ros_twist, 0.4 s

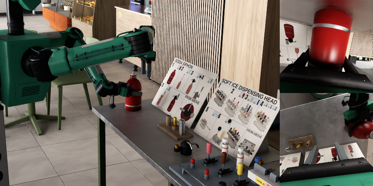R 645 -199 1052, 1 0 -100, 21 98 0, 51. L 696 -30 902, 96 3 -26, -3 100 1, 89. Base. Camera -663 -1928 1624, 57 77 -30, 81 -59 1

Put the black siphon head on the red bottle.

right_twist: {linear: {x: -0.053, y: -0.229, z: -0.042}, angular: {x: 0.01, y: 0.00, z: -0.39}}
right_gripper: {position: 0.060}
left_twist: {linear: {x: 0.000, y: -0.001, z: 0.000}, angular: {x: 0.00, y: 0.00, z: 0.00}}
left_gripper: {position: 0.079}
cmd_vel: {linear: {x: 0.000, y: 0.000}, angular: {z: 0.000}}
